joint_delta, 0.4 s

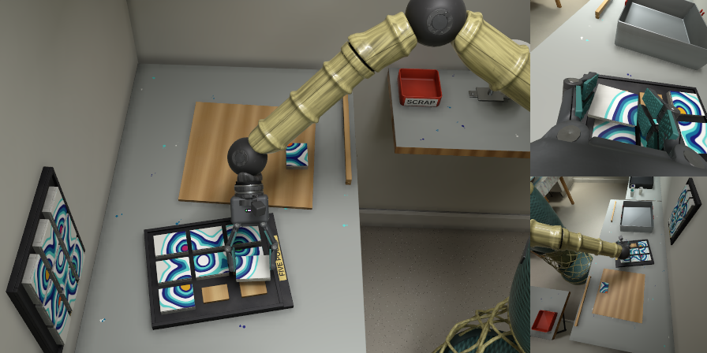R joints 121 -2 35 83 27 -53 69, 719 240 80, -38 66 -64, 89 46 -5, 74. Torso joints 547. Base. Camera 375 908 1384, 26 -55 -80, -90 -44 1

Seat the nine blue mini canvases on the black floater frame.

R479468506451470435485491 B500500500
